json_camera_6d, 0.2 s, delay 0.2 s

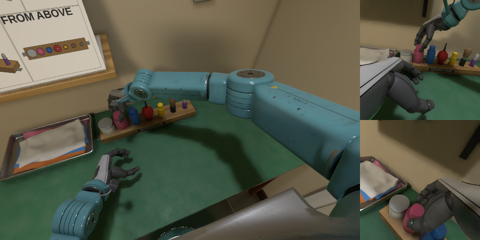R -240 -23 641, -32 73 60, -62 -64 45, 46, tips 15 16 125, 21 78 126, 4 77 126. L -165 138 562, 58 3 82, 63 62 -47, 52, tips 15 -14 124, 21 -81 126, 4 -80 125. Base. Head -20 53. Camera 1365, 0 -61 -80
{"right": {"position": [-0.240, -0.023, 0.641], "rotation": [-0.717, 0.223, -0.661, -0.617, -0.643, 0.453], "gripper": 0.046, "thumb": [0.015, 0.016, 0.125], "index": [0.021, 0.078, 0.126], "middle": [0.004, 0.077, 0.126]}, "left": {"position": [-0.165, 0.138, 0.562], "rotation": [0.522, -0.783, -0.337, 0.628, 0.621, -0.469], "gripper": 0.052, "thumb": [0.015, -0.014, 0.124], "index": [0.021, -0.081, 0.126], "middle": [0.004, -0.080, 0.125]}, "base": [0.000, 0.000, 0.000], "head": [-0.351, 0.920]}

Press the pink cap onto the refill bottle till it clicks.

{"right": {"position": [-0.239, -0.029, 0.633], "rotation": [-0.724, 0.223, -0.653, -0.575, -0.718, 0.392], "gripper": 0.046, "thumb": [0.015, 0.016, 0.125], "index": [0.021, 0.077, 0.126], "middle": [0.004, 0.077, 0.126]}, "left": {"position": [-0.165, 0.138, 0.562], "rotation": [0.522, -0.783, -0.337, 0.628, 0.621, -0.469], "gripper": 0.052, "thumb": [0.015, -0.013, 0.124], "index": [0.021, -0.081, 0.126], "middle": [0.004, -0.080, 0.125]}, "base": [0.000, 0.000, 0.000], "head": [-0.350, 0.920]}
